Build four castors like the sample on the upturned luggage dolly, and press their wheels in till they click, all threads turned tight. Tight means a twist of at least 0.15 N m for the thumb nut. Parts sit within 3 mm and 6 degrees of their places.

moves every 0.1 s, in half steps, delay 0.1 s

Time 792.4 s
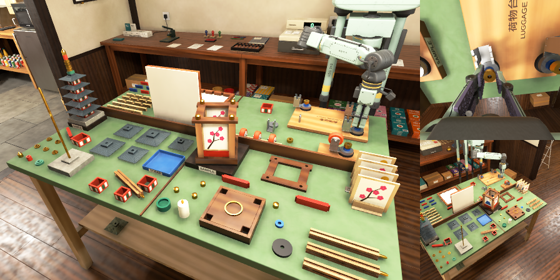C534 R647641480499600500555500583023e615580565

R500500500500374498500
R500500498500374500500e491532495
R500502498500374500500
R500500498500376500500e495526493
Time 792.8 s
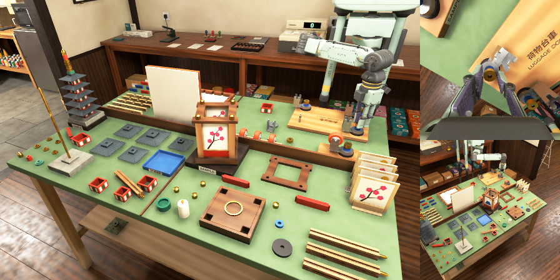C534 R647641480500600500471500596029e613586564

R500500500500374500500
R500500500500374500500e495528495
R500502500500374500500
R498500500500374500500e497522496
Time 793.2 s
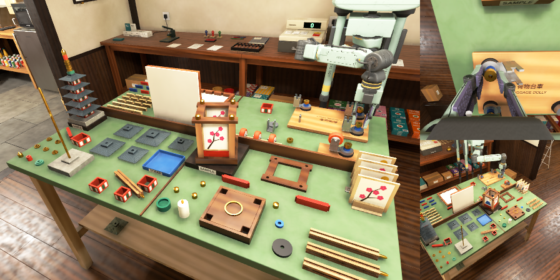C534 R647641480500600500407500537029e611592563

R500500500500376500500
R500498500500374502500e499516496
R500500500500374500500e500502498
R500500500500378500500e502486502
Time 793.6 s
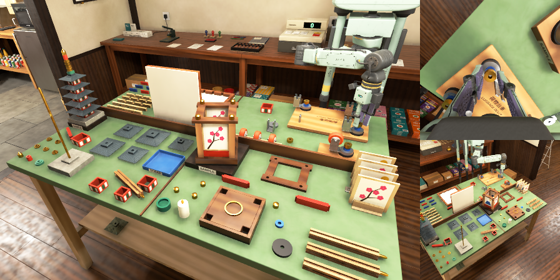C534 R647641480500600500414500449029e611597561

R500500500500378500500e500496502
R500500500500382500500
R500502500500422500500
hold
